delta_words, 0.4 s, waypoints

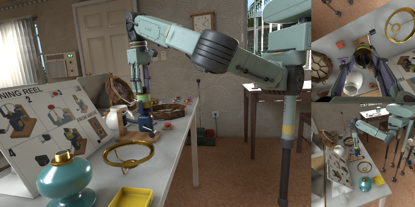R -59 89 781, 0 100 0, -65 0 -76, 45. Camera 306, -2 20 98, 100 8 0

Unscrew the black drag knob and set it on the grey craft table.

R right 0 ccw 19 close 16
